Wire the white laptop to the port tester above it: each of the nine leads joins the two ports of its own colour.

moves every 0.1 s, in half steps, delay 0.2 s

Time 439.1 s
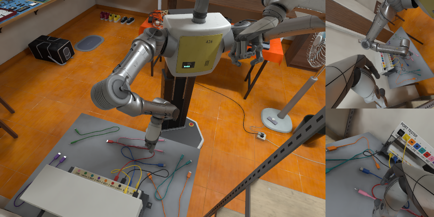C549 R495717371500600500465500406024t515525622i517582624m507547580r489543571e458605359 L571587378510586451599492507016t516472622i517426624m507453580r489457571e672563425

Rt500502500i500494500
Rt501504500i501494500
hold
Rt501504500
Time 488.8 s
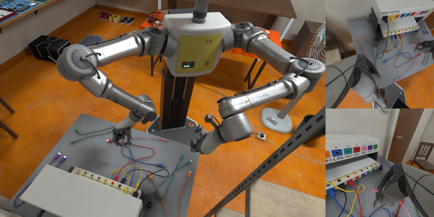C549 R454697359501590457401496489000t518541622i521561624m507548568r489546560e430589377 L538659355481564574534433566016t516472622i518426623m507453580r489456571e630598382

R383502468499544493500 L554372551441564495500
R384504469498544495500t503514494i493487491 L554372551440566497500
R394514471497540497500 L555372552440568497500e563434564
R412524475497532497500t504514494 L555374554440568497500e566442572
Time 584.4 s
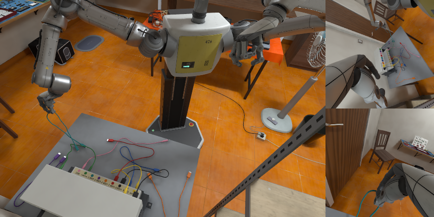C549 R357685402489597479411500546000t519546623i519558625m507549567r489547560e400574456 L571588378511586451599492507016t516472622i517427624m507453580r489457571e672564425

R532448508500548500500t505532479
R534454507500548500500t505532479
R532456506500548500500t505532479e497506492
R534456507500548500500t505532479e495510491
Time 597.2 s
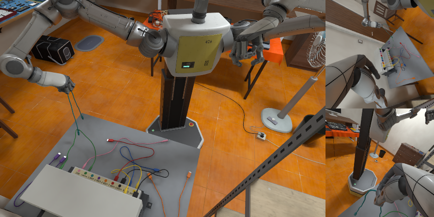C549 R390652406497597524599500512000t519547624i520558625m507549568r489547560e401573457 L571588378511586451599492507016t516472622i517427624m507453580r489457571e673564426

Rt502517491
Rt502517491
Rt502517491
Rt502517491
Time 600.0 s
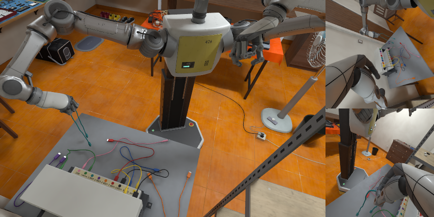C549 R403652377500597525600500503000t519546624i519558625m507549568r489547560e398581438 L571587378511586450599492507016t516472622i517427624m507453580r489457571e673564426

Rt502517491
Rt502517491
Rt502518491
Rt502518491
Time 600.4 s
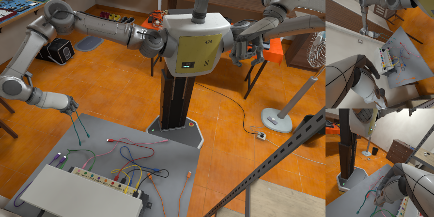C549 R403653377500597525600500503000t519546624i519557625m507549568r489547560e398581438 L571588378511586451599492507016t516472622i517427624m507453580r489457571e673564426

Rt502518491
Rt502517491
Rt502517491
Rt502518491
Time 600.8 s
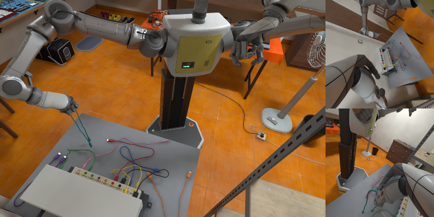C549 R403653377500597525600500503000t519546624i519557625m507549568r489547560e398581438 L571588378511586451599492507016t516472622i517427624m507453580r489457571e673564426

Rt502518491
Rt502518491
Rt502518491
Rt502518491
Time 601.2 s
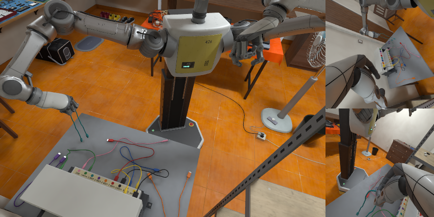C549 R403653377500597525600500503000t519546624i519557625m507549568r489547560e398581438 L571588378511586451599492507016t516472622i517427624m507453580r489457571e673564426

Rt502517491
Rt502517491
Rt502518491
Rt502518491
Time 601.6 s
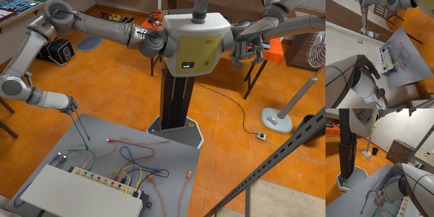C549 R403653377500597525600500503000t519546624i519557625m507549568r489547560e398581438 L571588378511586451599492507016t516472622i517427624m507453580r489457571e673564426

Rt502518491
Rt502518491
Rt502518491
Rt502518491
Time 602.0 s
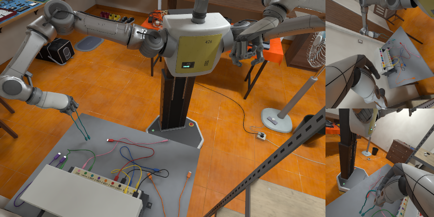C549 R403653377500597525600500503000t519546624i519557625m507549568r489547560e398581438 L571588378511586451599492507016t516472622i517427624m507453580r489457571e673564426

Rt502518491
Rt502518491
Rt502518491
Rt502517491
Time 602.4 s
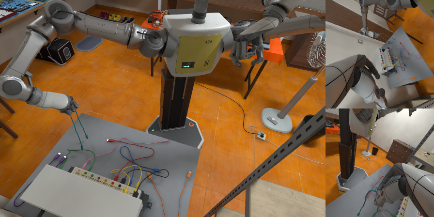C549 R403653377500597525600500503000t519546624i519557625m507549568r489547560e398581438 L571588378511586451599492507016t516472622i517427624m507453580r489457571e673564426

Rt502517491
Rt502518491
Rt502518491
Rt502518491
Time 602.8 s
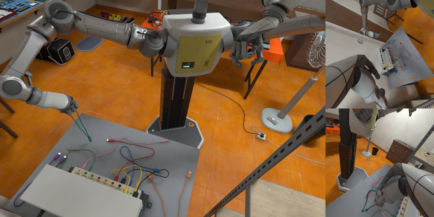C549 R403653377500597525600500503000t519546624i519557625m507549568r489547560e398581438 L571588378511586451599492507016t516472622i517427624m507453580r489457571e673564426

Rt502518491
Rt502518491
Rt502518491
Rt502518491
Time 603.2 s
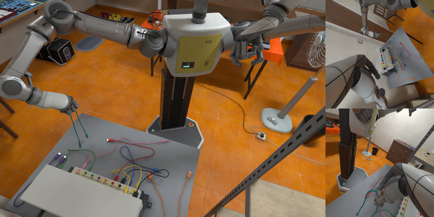C549 R403653377500597525600500503000t519546624i519557625m507549568r489547560e398581438 L571588378511586451599492507016t516472622i517427624m507453580r489457571e673564426

Rt502518491
Rt502517491
Rt502517491
Rt502518491
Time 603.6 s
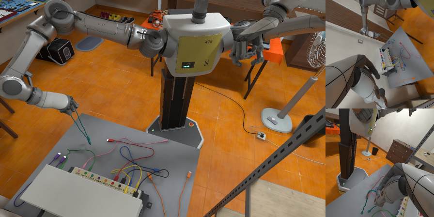C549 R403653377500597525600500503000t519546624i519557625m507549568r489547560e398581438 L571588378511586451599492507016t516472622i517427624m507453580r489457571e673564426

Rt502518491
Rt502518491
Rt502518491
Rt502518491
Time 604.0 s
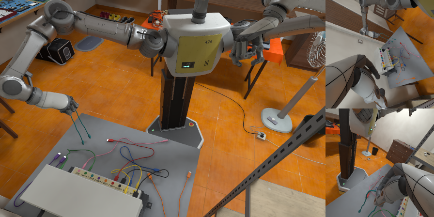C549 R403653377500597525600500503000t519546624i519557625m507549568r489547560e398581438 L571588378511586451599492507016t516472622i517427624m507453580r489457571e673564426

Rt502518491
Rt502518491
Rt502518491
Rt502518491
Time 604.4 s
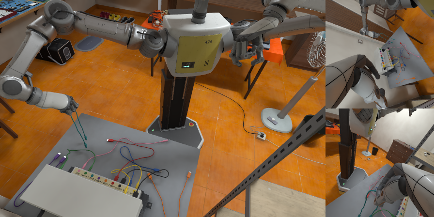C549 R403653377500597525600500503000t519546624i519557625m507549568r489547560e398581438 L571588378511586451599492507016t516472622i517427624m507453580r489457571e673564426

Rt502517491
Rt502517491
Rt502518491
Rt502518491
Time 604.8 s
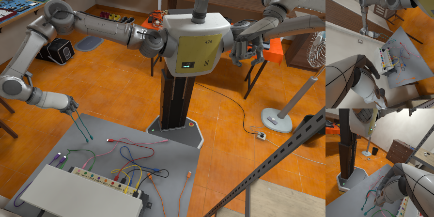C549 R403653377500597525600500503000t519546624i519557625m507549568r489547560e398581438 L571588378511586451599492507016t516472622i517427624m507453580r489457571e673564426

Rt502518491
Rt502518491
Rt502518491
Rt502518491
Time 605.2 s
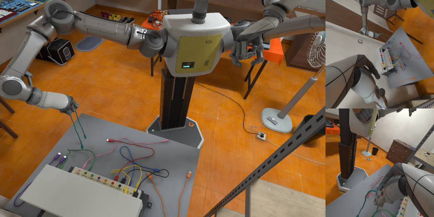C549 R403653377500597525600500503000t519546624i519557625m507549568r489547560e398581438 L571588378511586451599492507016t516472622i517427624m507453580r489457571e673564426

Rt502518491
R495494515t502518491
R482490534t502518491
R471490553t502517491
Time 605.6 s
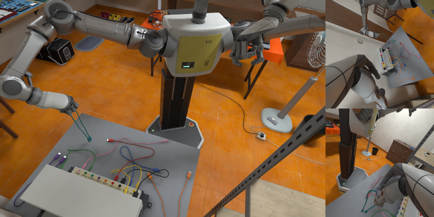C549 R403652377500597525600500503000t519546624i519557625m507549568r489547560e398581438 L571588378511586451599492507016t516472622i517427624m507453580r489457571e673564426

R463494567t502517491e501488542
R461508570500502500500t502518491
R462524568500504500500t502518491
R464536565500504500500t502518491
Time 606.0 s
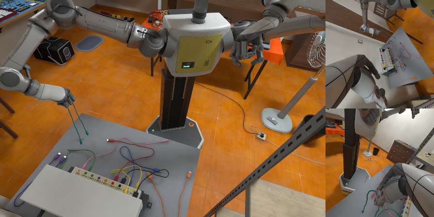C549 R396651388500597524600500503000t519546624i519557625m507549568r489547560e398578445 L571587378511586450599492507016t516472622i517427624m507453580r489457571e673564426

R465542561500504500500t502518491
R483548556499506502500t502518491
R509550548501506503500t503520490i504482489
R539540529501506503500t503523488i505479486
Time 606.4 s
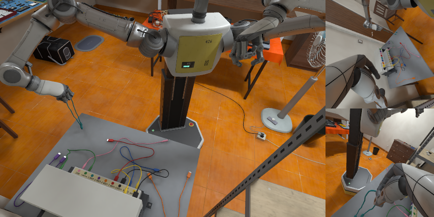C549 R388660401501597524600499500000t519546624i519557625m507549568r489547560e399576451 L571588378511586451599492507016t516472622i517427624m507453580r489457571e673564426

R564530509500506500500t503526485i505477483
R579526496t504529483i506474481
R580526493498504499500t505531480i507472478
R577530491500504500500t505533479i507470476e497508501
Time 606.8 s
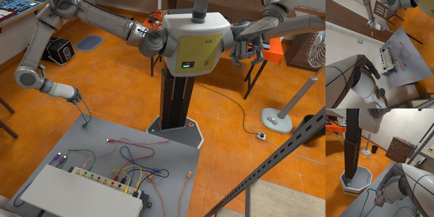C549 R397668405501597524600500495000t519546624i520557625m507549568r489547560e400574454 L571587378511586451599492507016t516472622i517427624m507453580r489457571e673564426

R574534492500504500500t505533479
R574538492498504499500t505533479
R573538494t505533479
R571542495498504499500t505532479
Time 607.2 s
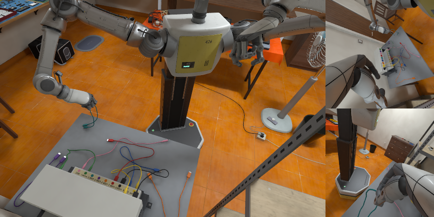C549 R413676403501597525600501493000t519547624i520558625m507549568r489547560e399575454 L571588378511586451599492507016t516472622i517427624m507453580r489457571e672564425

R566548495t505532479
R562554495498504499500t505533479
R555558495t505533479
R550562497498504499500t505533479
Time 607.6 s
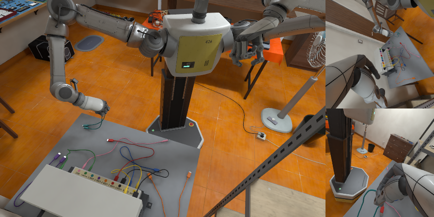C549 R427685401502597524600500491000t519547624i520558625m507549568r489547560e398578449 L571588378511586451599492507016t516472622i517427624m507453580r489457571e672564425

R548566496t505532479
R543570498500502500500t505532479
R538572498500502500500t505532479
R529574500t505533479
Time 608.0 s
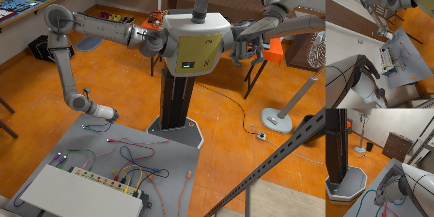C549 R437699400503597524599500489000t519547624i520558625m507549568r489547560e397583439 L571588378511586450599492507016t516472622i517427624m507453580r489457571e672564425

R520576500t505533479
R522576501t505532479
R531574499t505532479
R534560498t505533479e509548451
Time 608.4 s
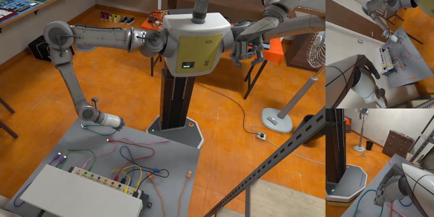C549 R443715400503597525599500488000t519547624i520558625m507549568r489547560e397593427 L571588378511586450599492507016t516472622i517427624m507453580r489457571e672564425

R532544497497500501500t505533479e509534462
R523522497t505533479
R512508503t505532479
Rt504530481i506472479
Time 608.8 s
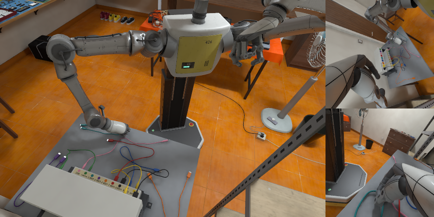C549 R449727399503597525599500488000t519547624i520558625m507549568r489547560e398603418 L571588378511586451599492507016t516472622i517427624m507453580r489457571e672564426

Rt503525486i505476484m500500498r500501499
Rt503521489i504480487r500501498
Rt502516491i503484490m499500500r499500500
Rt500502496i501496495m499499506r500498505
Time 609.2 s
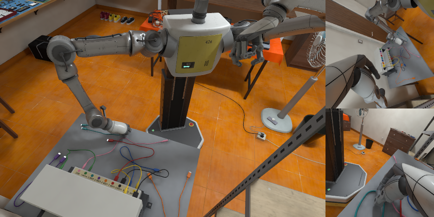C549 R450728399503597524599500488000t519546624i520558625m507549567r489547560e399604417 L571587378511586450599492507016t516472622i517427624m507453580r489457571e672564426

Rt498490498i499508498m500497509r500497510
Rt498487499i498511499m500499511r500498506
Rt498487500i498511501r500499506
Rt499494501i499505501m500501505r500499504
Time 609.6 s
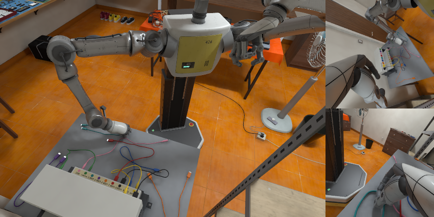C549 R450728399503597524599500488000t518541622i519561623m507547574r489544566e398604417 L571588378511586451599492507016t516472622i517427624m507453580r489457571e672564426

Rm500500502
hold
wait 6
R499484502
R497466501500496500500
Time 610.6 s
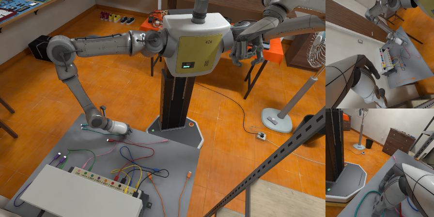C549 R449728399503597524599500488010t517532623i518570624m507547580r489543571e398604417 L571588378511586451599492507016t516472622i517427624m507453580r489457571e672564426

R478464499502480501500
R453474501506458501500
R432484500510440502500
R421488499513430506500
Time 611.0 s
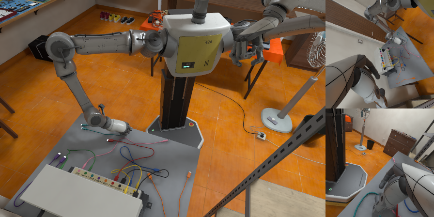C549 R448723399502597524600500493010t517532623i518570624m507547580r489543571e398600418 L571587378511586450599492507016t516472622i517427624m507453580r489457571e672564426

R417490499512428508500
R418488502512428508500
R420486503511426509500
R421486504510426511500e513506471
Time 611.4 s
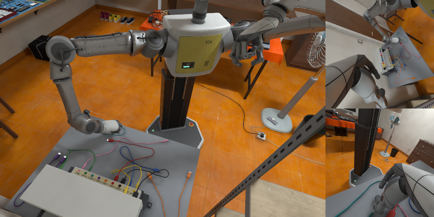C549 R432720398487595528593501538010t517532623i518570624m507547580r489543571e401601412 L571588378511586451599492507016t516472622i517427624m507453580r489457571e672564425

R422488502508428512500e507506484
R426490503506432511500e505502489
R439490503504444511500e503500493
R459492503503460508500
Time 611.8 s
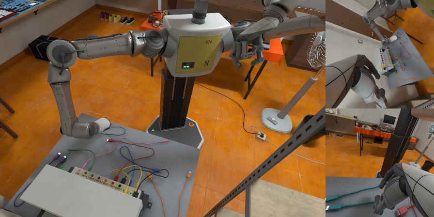C549 R414718399468592522562503578010t517532623i518570624m507547580r489543571e403601408 L571588378511586450599492507016t516472622i517427624m507453580r489457571e672564426

R479496503502478505500
hold
hold
R502498501
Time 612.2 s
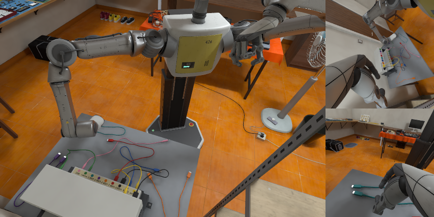C549 R404717399459590512536504593010t517532623i518570624m507547580r489543571e403601408 L571588378511586450599492507016t516472622i517427624m507453580r489457571e672564426

hold
R497500503t500503500i500497500
R485506509t501505499i501496499
R469514514500498500500t500502500i500499500
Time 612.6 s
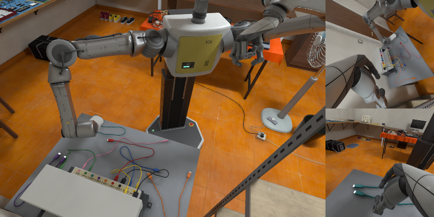C549 R404717398458590512536504593009t517532623i518569624m507547580r489543571e403601407 L571588378511586451599492507016t516472622i517427624m507453580r489457571e672564426

R451524520i500499500
R444530521t500499500
R454534519499498502500
R473534512
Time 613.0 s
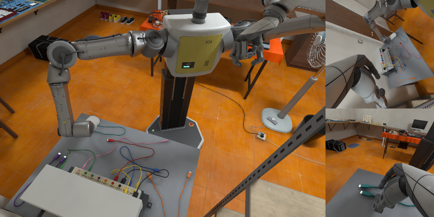C549 R396721401458590512535503594005t517535623i518567624m507547580r489543571e402602408 L571588378511586450599492507016t516472622i517427624m507453580r489457571e672564426

R490530507
R498522504
hold
R502502501
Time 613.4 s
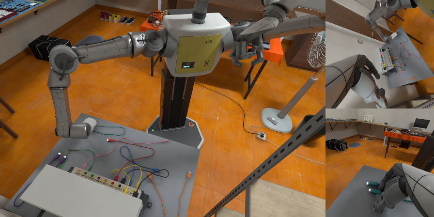C549 R391728403457590512534504594006t517535622i518567624m507547580r489543571e403607407 L571588378511586451599492507016t516472622i517427624m507453580r489457571e673564426

hold
Ri500501501
Rt500502500i500499501
R501502503t501505500i500496501
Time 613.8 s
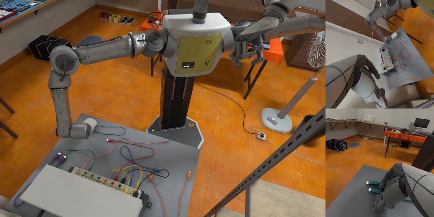C549 R391728403457590512534504594005t517535622i519566623m507547580r489543571e403608406 L571588378511586450599492507016t516472622i517427624m507453580r489457571e672564425

hold
Rt501505500i500496501
Rt500503499i500498499
Rt501508497i501492497m500500497r500500498
R500500500t501513495i502488494r500500497
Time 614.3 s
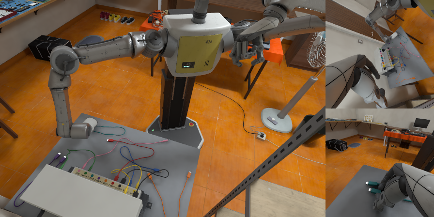C549 R391728403457590512534504594001t518538622i519563624m507547580r489543571e403608406 L571588378511586450599492507016t516472622i517427624m507453580r489457571e672564425

R502494501t501513496i502488495m500500496r500500497
R504482500500498500500t501513496m500500497r500500497
R516462494500490500500t501510497i502491496m500500497r500500497
R526444487500480500500t500506498i501494498m500500497r500501497
